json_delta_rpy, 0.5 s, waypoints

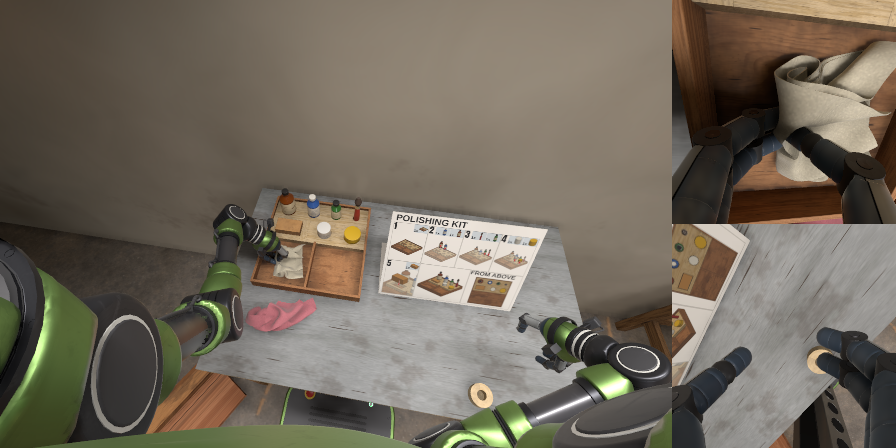R 311 -428 219, 13 -3 -99, -77 -63 -8, 53, tips 0 -36 146, 12 35 147, -12 35 147. L 509 281 31, -1 -14 -99, -1 -99 14, 0, tips 0 8 144, 12 -6 147, -12 -7 147. Base. Camera 101 11 977, 52 8 -85, 16 -99 0

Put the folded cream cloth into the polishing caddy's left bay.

{"right": {"position": {"x": 0.0, "y": 0.0, "z": 0.1}, "thumb": {"thumb_x": 0.0, "thumb_y": -0.3, "thumb_z": 0.0}}, "left": {"position": {"x": 0.0, "y": 0.0, "z": -0.5}, "grip": 0.26, "thumb": {"thumb_x": 0.0, "thumb_y": 18.2, "thumb_z": 1.3}, "index": {"index_x": 0.0, "index_y": -19.5, "index_z": -0.5}, "middle": {"middle_x": 0.0, "middle_y": -17.1, "middle_z": -0.3}}}
